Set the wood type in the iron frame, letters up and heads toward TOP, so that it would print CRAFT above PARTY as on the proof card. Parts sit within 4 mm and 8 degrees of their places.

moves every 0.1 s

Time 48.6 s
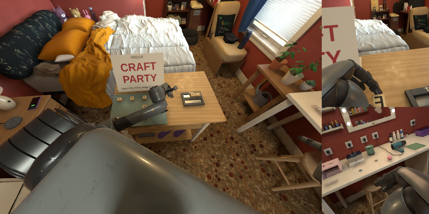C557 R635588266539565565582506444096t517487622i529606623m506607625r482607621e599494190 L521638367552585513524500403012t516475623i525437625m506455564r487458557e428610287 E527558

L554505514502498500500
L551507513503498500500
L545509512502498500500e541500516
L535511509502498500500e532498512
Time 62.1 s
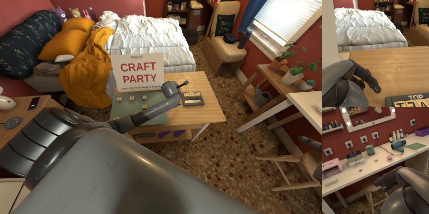C557 R635589266539565565583507444096t517487622i529606623m506607625r482607621e599494191 L531641374554584509530491405020t517479623i526429625m506456570r487460563e442613290 E527558

L444492496m500501504e456494483
L445495496500499500500m500500503e457492480
L445496496
L444498495
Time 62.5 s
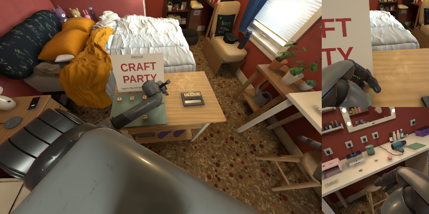C557 R635588266539565565583507444096t517487622i529606623m506607625r482607621e599494190 L507638372554584509530491405020t517479623i526428625m506456575r487460566e423609282 E527558

L444498495
L444500496
L444501496500499500500
L444502496e467476476
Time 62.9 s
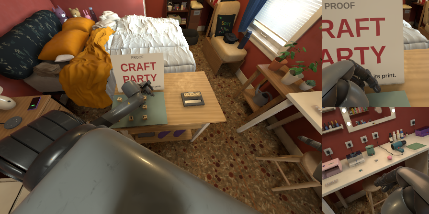C557 R635588266539565565583506444096t517487622i529606623m506607625r482607621e599494190 L483638370554584509530491405020t517479623i526428625m506456575r487460566e408602271 E527558

L444502495
L445504495
L444506495
L448508496500499500500
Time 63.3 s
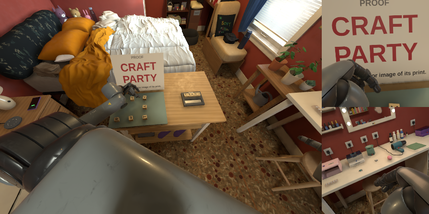C557 R635588266539565565583507444096t517487622i529606623m506607625r482607621e599494191 L459639368554584509531491405020t517479623i526428625m506456575r487460566e396590261 E527558

L454510496
L465511497
L478512499
L488510499
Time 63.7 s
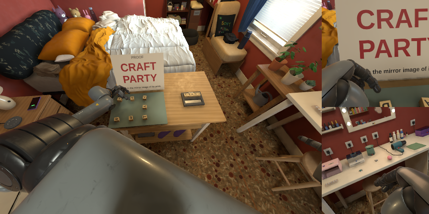C557 R635588266539565565583506444096t517487622i529606623m506607625r482607621e599494191 L443644367554584509531491405020t517479623i526428625m506456575r487460566e392584257 E527558

hold
hold
L501500500t500501500i500499500
L505505501t500502500i500498500
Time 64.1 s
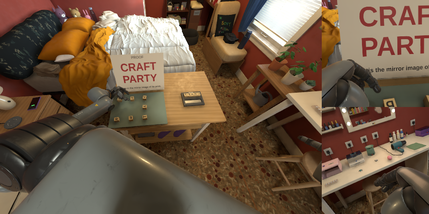C557 R635588266539565565583506444096t517487622i529606623m506607625r482607621e599494191 L442645367554584510531491405020t517479623i526428625m506456575r487460566e391584256 E527558

L508509502
L510512502500500501500
L510512501
L508509501
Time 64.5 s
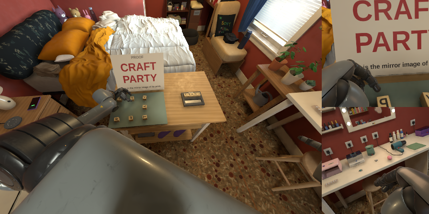C557 R635588266539565565583506444096t517487622i529606623m506607625r482607621e599494190 L446649368553584509531491405023t516481623i526427625m506456575r487460566e395589257 E527558

L505505501
L503503500
hold
hold
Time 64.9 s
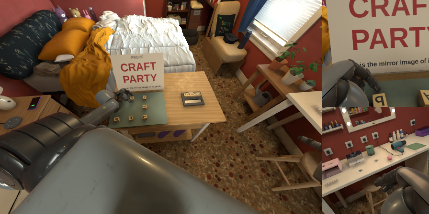C557 R635588266539565565583506444096t517487622i529606623m506607625r482607621e599494191 L448651368553584510531491405023t516481623i526427625m506456575r487460566e396590258 E527558

hold
Lt500495500i499504500
hold
Li499504500
Lt500496500i499504500
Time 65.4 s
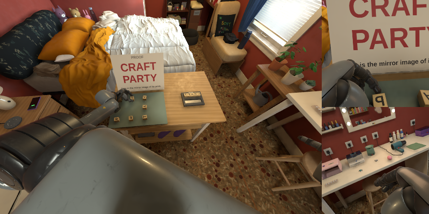C557 R635588266539565565583506444096t517487622i529606623m506607625r482607621e599494190 L447651368553584510531491405016t517476623i526431625m506456575r487460566e396590258 E527558

Li499504500
Lt500497500i499504500
Lt500501500i500500501
Lt501497499i500504499m500500499
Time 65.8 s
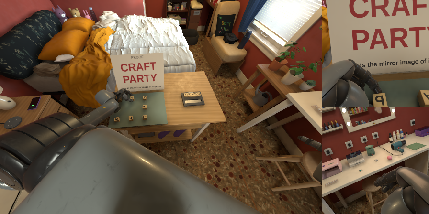C557 R635588266539565565583506444096t517487622i529606623m506607625r482607621e599494191 L447651368553584510531491405014t516475623i525433625m506456575r487460566e396590258 E527558

Lt501492498i499508497m500500497r500500498
Lt501489497i499511496r500500497
L500496500m500500497e496494502
L500489500t502489498m500500497r500500497e493491502
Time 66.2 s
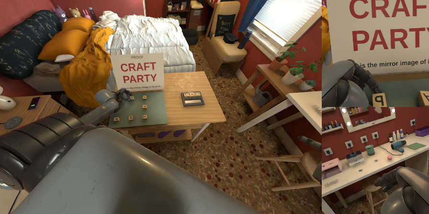C557 R635589266539565565583506444096t517487622i529606623m506607625r482607621e599494190 L447650368553584510531491405011t516473623i525435624m506456571r487460563e395590258 E527558

L506483500m500500497r500500497e496495501
L518479499m500500497
L533478499501501500500m500500497r500500497
L544482499
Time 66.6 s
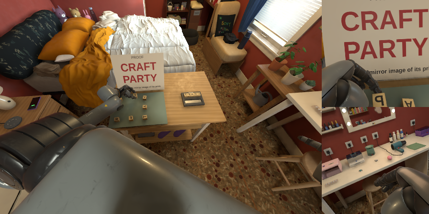C557 R635588266539565565583506444096t517487622i529606623m506607625r482607621e599494191 L457641367553584510531492405011t516473623i525435624m506456568r487460560e396590259 E527558

L551487499501500500500m500500497r500499497
L553491499502500500500
L553493499502501500500m500500497e524523516
L553495498502501500500m500499498r500499499e525521518
